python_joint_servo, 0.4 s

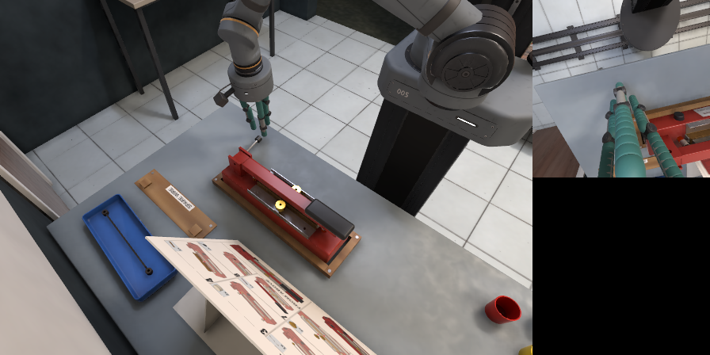R joints -22 95 54 96 -22 39 77, 282 -321 56, -13 2 -99, -50 86 8, 31. Torso joints 793. Base. Camera 724 129 665, -42 -42 -80, -68 74 -3
arm.servo_j([-0.384, 1.666, 0.938, 1.674, -0.389, 0.686, 1.337])
arm.gripper.move(0.031)
torso.move(0.793)
base.move(0.000, 0.000, 0.000)

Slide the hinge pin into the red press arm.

arm.servo_j([-0.390, 1.668, 0.975, 1.661, -0.414, 0.657, 1.377])
